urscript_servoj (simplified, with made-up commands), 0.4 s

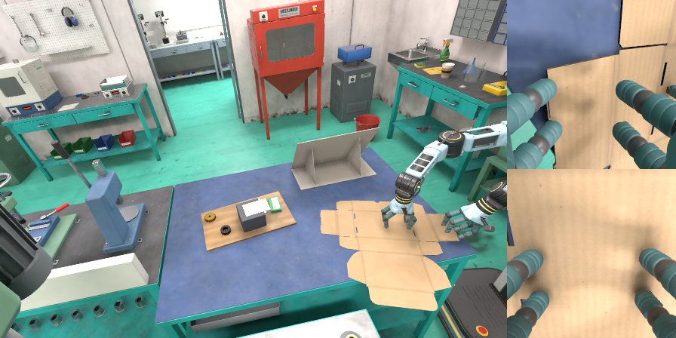R joints 84 8 -91 51 -93 84 -128, 585 -64 17, 0 0 -100, 99 -17 0, 69, tips 19 -43 131, 19 43 131, -19 43 131, -19 -42 131. L joints 135 -2 -136 125 -109 39 121, 407 9 41, 48 -8 -87, 86 -14 49, 42, tips 19 25 131, 19 -33 133, -19 -32 132, -19 25 131. Torso joints 672. Base. Camera 1070 717 936, 9 -81 -58, -99 -2 -13
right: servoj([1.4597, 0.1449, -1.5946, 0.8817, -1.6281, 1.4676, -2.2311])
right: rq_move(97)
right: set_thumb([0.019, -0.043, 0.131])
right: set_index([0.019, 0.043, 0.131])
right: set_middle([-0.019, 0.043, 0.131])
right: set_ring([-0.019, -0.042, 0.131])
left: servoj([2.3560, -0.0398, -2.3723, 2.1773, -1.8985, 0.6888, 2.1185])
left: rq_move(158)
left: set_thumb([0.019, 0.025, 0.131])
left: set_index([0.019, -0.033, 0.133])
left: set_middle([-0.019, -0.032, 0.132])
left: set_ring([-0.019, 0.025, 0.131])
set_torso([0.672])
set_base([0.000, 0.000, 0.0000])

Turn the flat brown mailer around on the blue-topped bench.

right: servoj([1.4453, 0.1364, -1.6038, 0.8684, -1.6352, 1.4538, -2.2351])
right: rq_move(94)
right: set_thumb([0.019, -0.045, 0.131])
right: set_index([0.019, 0.042, 0.132])
right: set_middle([-0.019, 0.041, 0.131])
right: set_ring([-0.019, -0.047, 0.132])
left: servoj([2.4115, 0.0143, -2.3512, 2.1354, -1.7539, 0.6766, 1.9408])
left: rq_move(197)
left: set_index([0.019, -0.018, 0.129])
left: set_middle([-0.019, -0.020, 0.130])
